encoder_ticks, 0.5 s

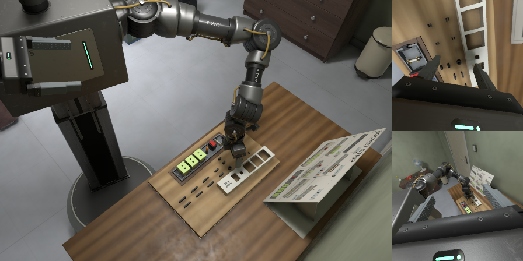R joints 103 32 -48 143 -50 -1 -37, 310 23 692, 7 95 -29, 99 -10 -8, 110. L joints 67 67 -109 107 -52 -26 21, 375 476 93, 9 9 -99, 97 -23 6, 76. Torso joints 886. Camera 862 21 1157, -51 29 -81, 45 89 3
3218,2413,1504,3673,1480,2039,1624,110,2812,2813,810,3263,1457,1749,2289,76,886

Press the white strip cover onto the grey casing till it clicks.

3218,2413,1505,3675,1480,2039,1625,110,2788,2754,866,3021,1446,1948,2450,76,886
